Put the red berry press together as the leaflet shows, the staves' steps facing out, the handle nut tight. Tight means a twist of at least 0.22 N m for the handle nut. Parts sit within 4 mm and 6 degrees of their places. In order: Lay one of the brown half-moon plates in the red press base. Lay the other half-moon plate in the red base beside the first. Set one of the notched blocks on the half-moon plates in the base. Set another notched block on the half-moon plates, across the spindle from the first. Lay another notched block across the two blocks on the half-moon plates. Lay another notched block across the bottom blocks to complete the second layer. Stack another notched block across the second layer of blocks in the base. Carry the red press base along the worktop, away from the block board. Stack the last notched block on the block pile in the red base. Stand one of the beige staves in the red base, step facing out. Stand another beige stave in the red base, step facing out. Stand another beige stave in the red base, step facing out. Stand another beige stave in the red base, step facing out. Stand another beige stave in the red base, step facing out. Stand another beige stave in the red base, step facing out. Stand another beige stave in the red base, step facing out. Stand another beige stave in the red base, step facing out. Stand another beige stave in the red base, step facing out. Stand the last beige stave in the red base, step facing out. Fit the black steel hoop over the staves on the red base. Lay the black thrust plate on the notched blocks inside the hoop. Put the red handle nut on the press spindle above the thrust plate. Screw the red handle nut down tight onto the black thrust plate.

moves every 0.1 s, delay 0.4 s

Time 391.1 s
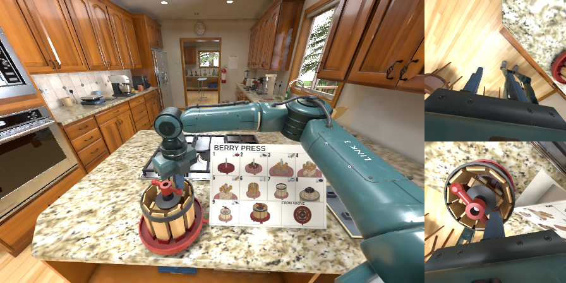C528 R470587324498600502570500571000e546527321 L367568273499600498590502544053e362541205

R469500515500483500500
R476500525500483500500
R487500533500483501500
R498500535500483501500
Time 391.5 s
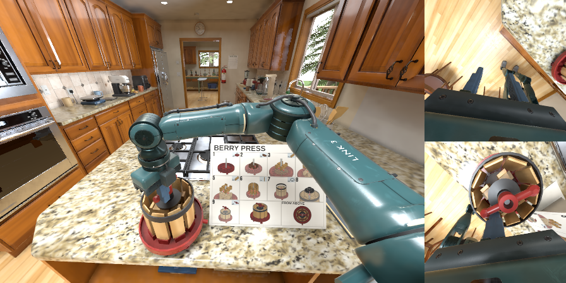C528 R459588315499600501549499587000e535527320 L367568273499600498590502544053e362541205

R512500534500483500500
R520500528500484500500e516501505
R516500516501490500500
R506500506501496500500
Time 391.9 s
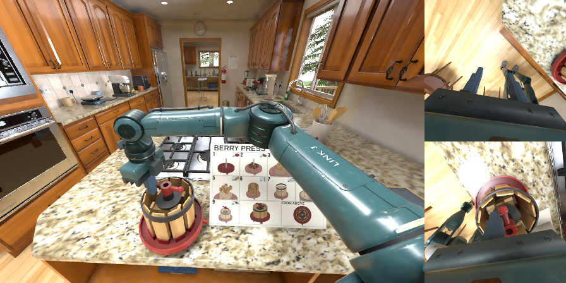C528 R449588324499600500526500596000e525531319 L367568273499600498590502544053e362541205

hold
hold
R516500500500493500500
R530501498500486500500
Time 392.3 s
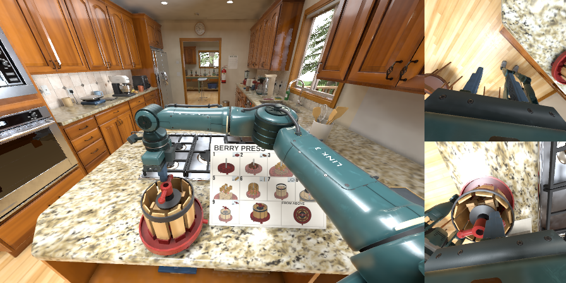C528 R455588335499600500506500600000e530532320 L367568273499600498590502544053e362541205

R535501490499483500500
R530501480499483500500
R520501471500483500500e522497501
R510501467500483499500e510494499
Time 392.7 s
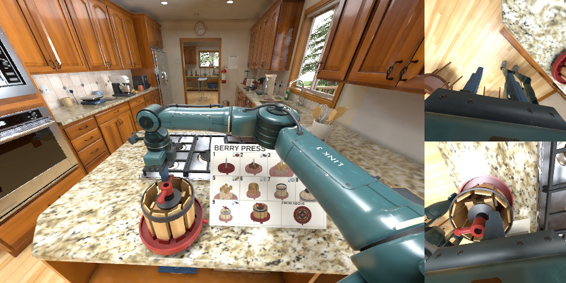C528 R458588335499600500501500600000e533532321 L367568273499600498590502544053e362541205

R495501466500483499500
R483501469499483499500
R474501475499482499500
R468500487500482500500
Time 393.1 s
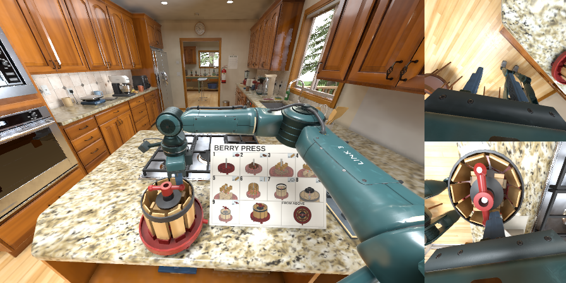C528 R469588328498600500476499597000e546532322 L367568273499600498590502544053e362541205

R465500501500483500500
R466500513500483500500
R473500523499483500500
R483499531500483501500e484502496
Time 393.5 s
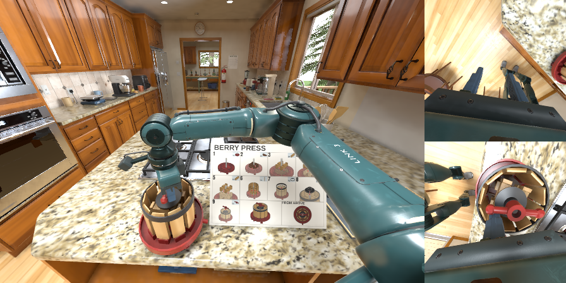C528 R464588316499600500452500588000e540531322 L367568273499600498590502544053e362541205

R494500531500485501500
R502500527501488501500
R506500520501491500500
R507498513500492500500
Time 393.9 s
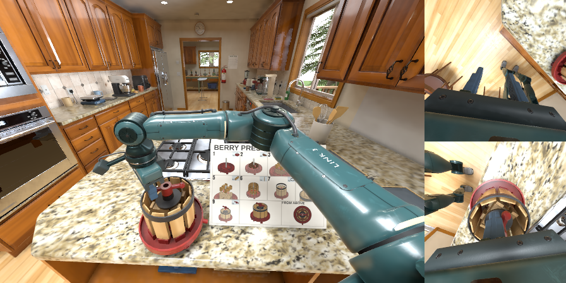C528 R451588320500600499432501573000e527533320 L367568273499600498590502544053e362541205

R505492505500489500500
R502485499500486500500
R503481494500484500500
R507482491500483500530
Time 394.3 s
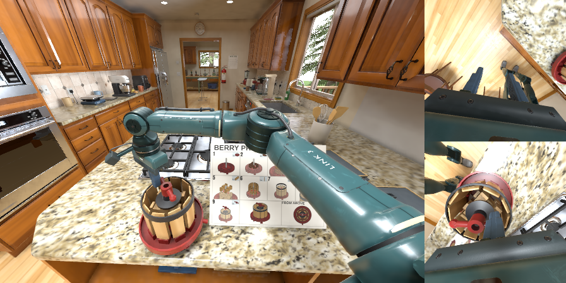C528 R451588331499600499419500558000e526534320 L367568273499600498590502544053e362541205

R513488489500481500500
R517495488500481500540e517496504
R516499488500487500540e516496503
R512501490500495500532
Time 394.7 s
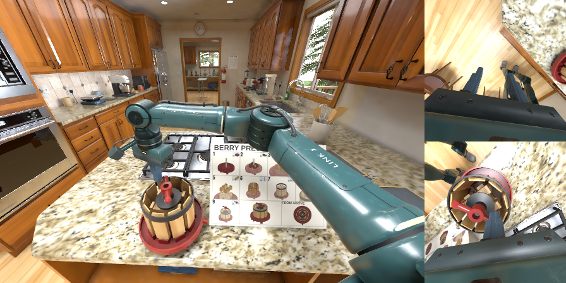C528 R452582331499600498408500540000e528531320 L367568273499600498590502544053e362541205

R506501494
hold
hold
hold
